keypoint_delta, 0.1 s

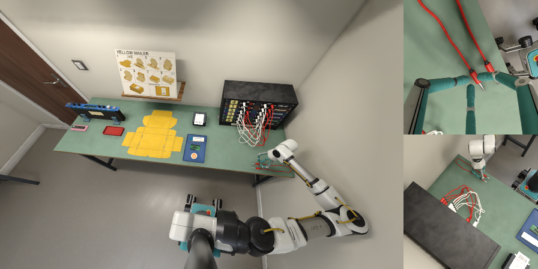R 447 996 341, -17 99 4, -90 -14 -40, 14, tips 0 -9 199, 19 11 200, -8 5 200. Base. Camera 1860, -1 86 51, 100 1 0

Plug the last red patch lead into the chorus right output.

R502503500503500502495499498t500500500i501500500m500500500 B500500500
